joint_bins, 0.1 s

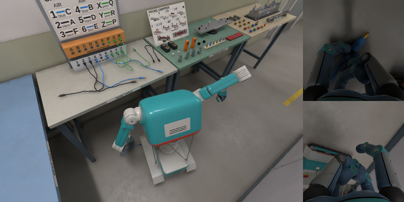R joints 58 147 -92 126 -66 50 -6, 163 -595 507, -28 -1 -96, -94 18 28, 0, tips 0 18 95, 15 0 123, 0 -16 67, -15 0 123. L joints 9 29 -32 70 -159 23 -4, 270 311 11, 27 -16 -95, 82 -48 32, 0, tips 0 -18 95, 15 0 122, 0 16 67, -2 0 119. Torso joints 17. Base. Camera -453 334 1597, 59 -21 -78, -32 -95 1

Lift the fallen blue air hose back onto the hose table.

128 128 128 128 128 128 128 0 128 128 128 128 128 128 128 128 128 128 128 128 126 129 130 133 127 132 129 0 128 128 128 128 128 128 128 128 128 128 128 128 128 128 128 128
